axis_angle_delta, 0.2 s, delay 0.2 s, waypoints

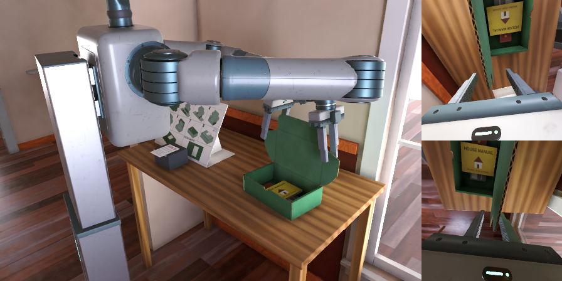R 643 -236 202, 0 -21 -98, 99 10 -2, 43. L 617 34 203, -4 20 -98, -99 -10 2, 85. Base. Camera -199 -924 729, 44 80 -41, 86 -50 -4

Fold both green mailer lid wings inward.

right position: 0.0 0.0 0.0; rotation: 0.13 -0.05 -0.99 0.7; gripper: 0.0
left position: 0.0 0.0 0.0; gripper: 1.9
base: 0.0 0.0 0.0
